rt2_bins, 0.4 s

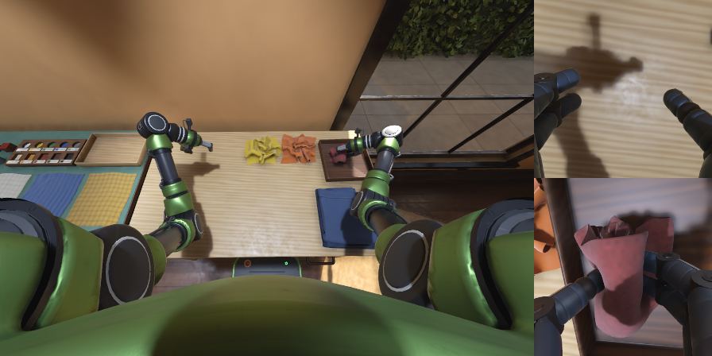R 639 -386 873, 28 23 -93, 0 -97 -24, 16, tips 0 -17 144, 12 16 146, -12 16 146. L 584 297 981, 31 0 -95, 0 -100 0, 71, tips 0 44 146, 12 -44 147, -12 -44 147. Base. Head 0 62. Camera 99 0 1625, 47 0 -88, 0 -100 0

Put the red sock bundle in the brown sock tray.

0 128 110 114 138 128 128 254 128 129 128 128 128 128 128 128 128 128 128 128 128 128 128 110 128 128 128 128 128 128 128 128 128 128 128 128 128 128
